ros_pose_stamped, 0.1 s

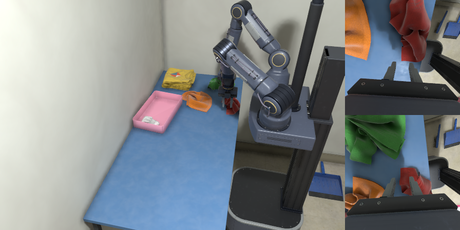R 346 -338 67, -4 1 -100, -99 14 4, 38. L 315 -156 67, -4 0 -100, -100 -4 4, 35. Base. Camera 184 1401 1159, 24 -76 -60, -96 -28 -3
right_pose: {position: {x: 0.3464, y: -0.3377, z: 0.0674}, orientation: {x: 0.656, y: -0.754, z: -0.015, w: 0.011}}
right_gripper: {position: 0.0376}
left_pose: {position: {x: 0.3151, y: -0.1562, z: 0.0665}, orientation: {x: 0.722, y: -0.691, z: -0.015, w: 0.012}}
left_gripper: {position: 0.0351}
base: {forward: 0.0000, left: 0.0000, turn_left: 0.000}

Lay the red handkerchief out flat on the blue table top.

right_pose: {position: {x: 0.3465, y: -0.3372, z: 0.0673}, orientation: {x: 0.657, y: -0.754, z: -0.014, w: 0.010}}
left_pose: {position: {x: 0.3151, y: -0.1563, z: 0.0670}, orientation: {x: 0.721, y: -0.693, z: -0.016, w: 0.012}}
